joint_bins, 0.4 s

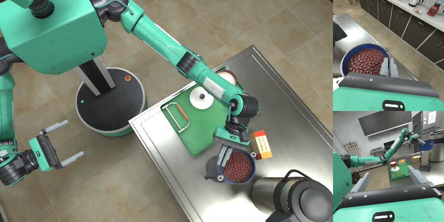R joints 39 35 -14 117 -64 68 -29, 504 -114 343, -1 100 -7, 100 1 -8, 110. L joints 64 27 -14 70 -113 85 -32, 818 290 299, 56 -60 -57, -74 -68 0, 5. Torso joints 675. Base. Camera 770 101 1085, -25 14 -96, 49 87 0

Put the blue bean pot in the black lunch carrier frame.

128 128 128 128 128 128 128 255 122 129 128 130 128 123 124 0 128 128 128 128
